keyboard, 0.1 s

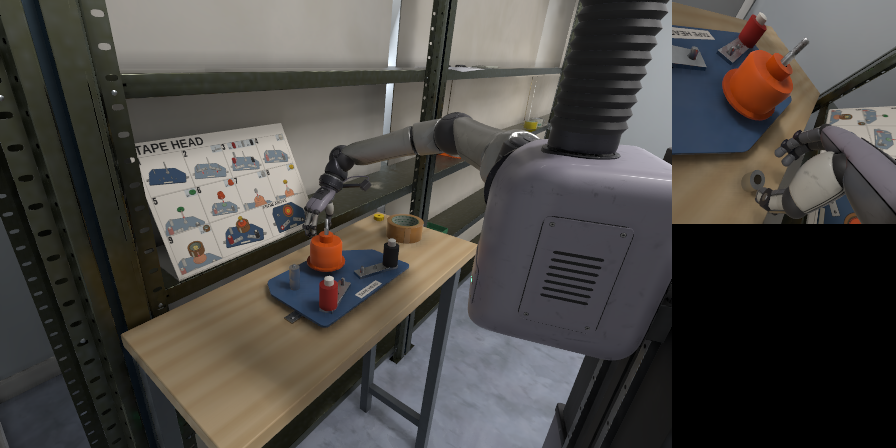R -33 415 861, 0 100 0, -66 0 -76, 37, tips 13 15 104, 20 65 105, 5 64 105, -8 34 55. Base. Camera 1370, 1 41 91, 100 -2 0

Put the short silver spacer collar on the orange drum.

> f8 x8 thumb 0 8 -1 index 0 -5 -1 middle 0 -4 -1 ring 0 0 -2
